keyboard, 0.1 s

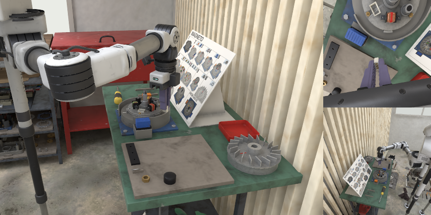R 20 415 897, 1 100 0, 52 0 85, 9. Base. Camera 519, 1 43 90, 100 -2 0

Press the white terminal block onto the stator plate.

> a17 w15 q3 x8
